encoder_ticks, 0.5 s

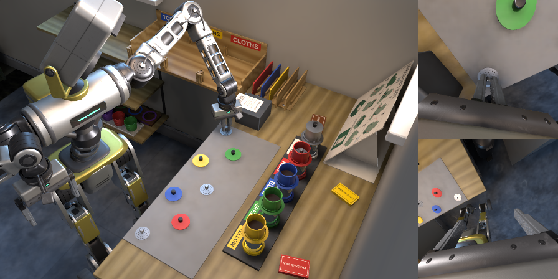R joints 118 64 -83 129 -59 106 -109, 287 -227 348, 0 0 -100, 0 -100 0, 110. L joints 51 111 -98 115 83 -44 -22, 176 508 30, 0 0 -100, -47 -88 0, 12. Torso joints 462. Base. Camera 994 -350 1209, -50 47 -73, 69 72 -2
3388,2773,1107,3519,1375,3255,806,110,2626,3311,930,3354,2989,1551,1793,12,462,0,0,2048

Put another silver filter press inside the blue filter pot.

3387,2773,1106,3519,1374,3254,805,110,2683,3308,1003,3373,3017,1427,1807,7,463,0,0,2048
